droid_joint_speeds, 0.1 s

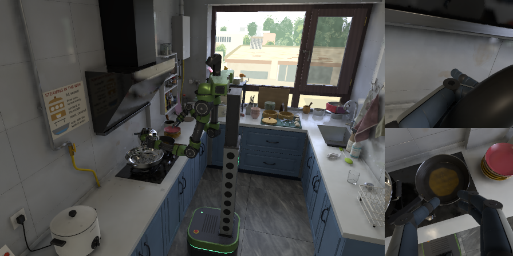R joints 29 -8 132 48 -97 80, 481 -322 487, 56 -13 -82, -24 -97 0, 34, tips 0 -26 145, 12 25 146, -12 25 147. L joints -4 8 91 83 -48 12, 719 71 538, 98 -21 0, -21 -98 1, 0, tips 0 12 145, 12 35 59, -12 33 57. Torso joints 768. Base. Camera -236 1931 1437, 21 -90 -38, -97 -23 0

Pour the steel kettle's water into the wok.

[0.00, 0.00, 0.00, 0.00, 0.00, 0.00, 0.73, 0.000, 0.000, 0.000, 0.000, 0.000, 0.000, 0.000, 0.000, 0.000, 0.00, 0.00, 0.00, 0.00, 0.00, 0.00, 1.00, 0.000, 0.000, 0.000, 0.000, 0.000, 0.000, 0.000, 0.000, 0.000, 0.000, 0.000, 0.000, 0.00]
